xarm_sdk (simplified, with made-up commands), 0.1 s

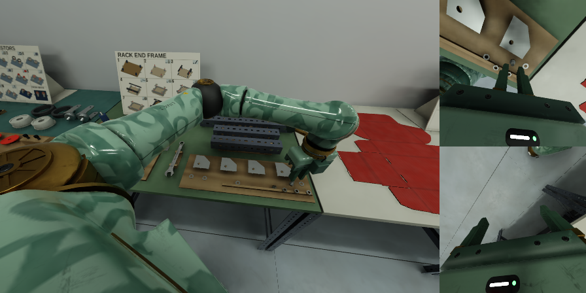R 342 -457 208, 0 -1 -100, 0 100 -1, 110. L 531 47 53, 0 0 -100, 80 -60 0, 19. Base. Head 42 46. Camera 180 54 448, 51 47 -72, 67 -74 0
right.set_servo_cartesian([341.5, -457.1, 207.5, -179.6, 0.0, -179.8])
right.set_gripper_position(850)
left.set_servo_cartesian([530.6, 46.8, 52.6, 179.8, 0.1, 53.3])
left.set_gripper_position(145)
base.move(0.0, 0.0, 0.0)
head.move(42.4, 45.8)

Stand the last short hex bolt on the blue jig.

right.set_servo_cartesian([341.5, -457.2, 207.4, -179.6, 0.1, -179.8])
left.set_servo_cartesian([530.9, 47.5, 48.8, 179.6, 0.1, 53.3])
base.move(0.1, -0.1, 0.0)
head.move(42.2, 45.8)
